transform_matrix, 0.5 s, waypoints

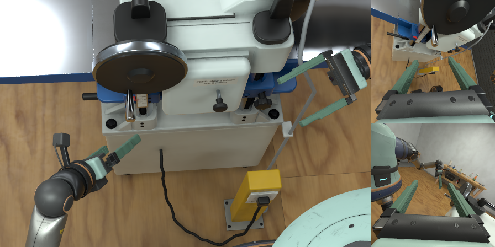R 392 -44 1122, -42 91 -7, 84 41 34, 80. L 377 303 969, 62 -49 -62, 1 -78 62, 80. Camera -32 241 2117, 36 -7 -93, -8 -100 4
right matrix: -0.337 0.845 -0.415 0.392 -0.083 0.413 0.907 -0.044 0.938 0.340 -0.069 1.122; gripper: 0.080
left matrix: 0.788 0.008 0.615 0.377 0.386 -0.784 -0.485 0.303 0.479 0.620 -0.621 0.969; gripper: 0.080

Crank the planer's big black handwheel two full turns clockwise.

done
